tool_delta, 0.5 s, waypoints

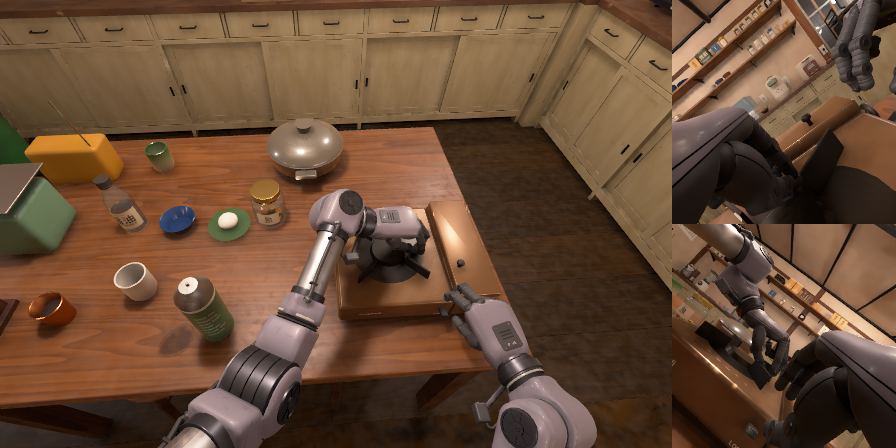R 228 590 260, -16 74 65, -24 -67 70, 30, tips 15 24 124, 23 70 125, 5 69 125, -11 40 61, -27 37 55. L 178 603 408, 50 87 4, -86 50 -6, 0, tips 15 -46 121, 21 -54 126, 5 -50 125, -12 -41 60, -27 -39 54. Base. Head 14 52. Camera 1406, 0 78 62, 100 0 0

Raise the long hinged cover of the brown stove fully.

R465550499539505518501t500499501i500499501m500500501r500501505l500500503 L500501501500500500500t500500500i499507498m500503499r500499497l500499498 B500500500 E501500
